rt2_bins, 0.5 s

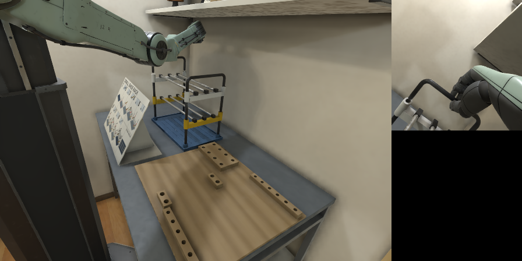R -331 732 374, -50 13 -86, -84 18 51, 8, tips 20 42 148, 31 69 150, 8 68 150, -13 52 68. Base. Camera 543 -35 524, -58 67 -46, 74 67 5

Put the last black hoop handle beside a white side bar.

0 128 128 122 128 128 128 255 128 128 128 128 128 128 128 128 128 128 128 128 128 128 128
